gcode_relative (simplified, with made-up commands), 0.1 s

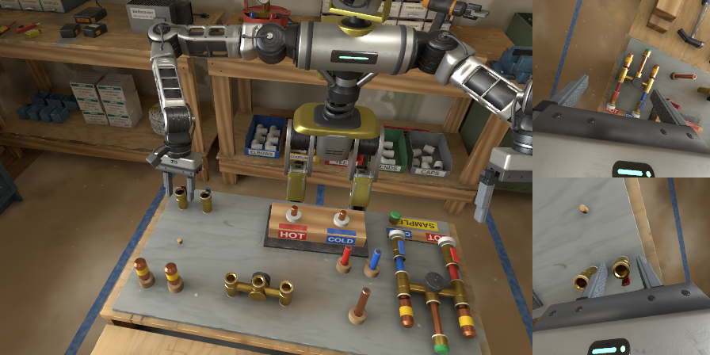R 377 -432 65, 26 -4 -97, -17 -99 0, 52. L 546 272 264, 36 4 -93, 10 -99 0, 110. Base. Camera 1016 -125 739, -73 -8 -67, -12 99 0

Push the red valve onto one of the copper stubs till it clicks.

T1 G91 G1 X1.1 Y0.3 Z-5.9
